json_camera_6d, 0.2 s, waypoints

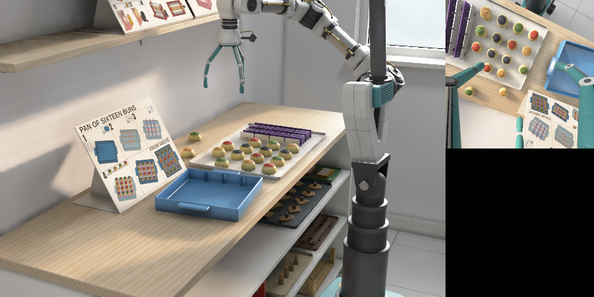R 27 -228 2223, 0 95 32, -55 27 -79, 161, tips 0 -87 200, 75 43 200, -75 43 200. Base. Camera 821, 0 -95 -33
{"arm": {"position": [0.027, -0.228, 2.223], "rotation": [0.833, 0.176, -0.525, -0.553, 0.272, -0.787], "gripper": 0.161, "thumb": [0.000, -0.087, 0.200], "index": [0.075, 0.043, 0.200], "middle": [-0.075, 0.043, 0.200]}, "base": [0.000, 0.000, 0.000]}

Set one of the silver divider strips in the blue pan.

{"arm": {"position": [0.047, -0.210, 2.261], "rotation": [0.840, 0.171, -0.514, -0.542, 0.274, -0.794], "gripper": 0.145, "thumb": [0.000, -0.076, 0.200], "index": [0.066, 0.039, 0.200], "middle": [-0.066, 0.039, 0.200]}, "base": [0.000, 0.000, 0.000]}
